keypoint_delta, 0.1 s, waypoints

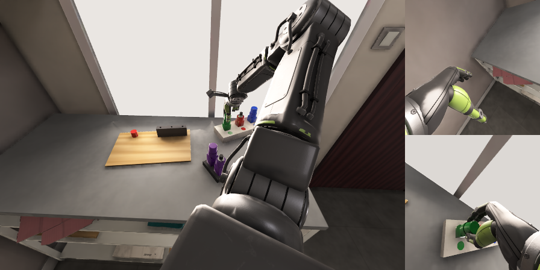R 121 463 661, 0 100 2, 7 -2 100, 23, tips 13 26 124, 25 63 125, 5 66 124, -10 43 56, -22 42 51. L -547 339 75, 0 100 0, 89 0 -46, 96, tips 15 12 123, 21 -106 124, 4 -106 125, -13 -107 122, -28 -104 102. Base. Head -63 41. Camera 570, 0 66 75, 100 0 0

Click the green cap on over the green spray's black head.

R501499502500499511498500482t504530489i497486496m500486495r500500500l500500500 L500500503 B500500500 E500500
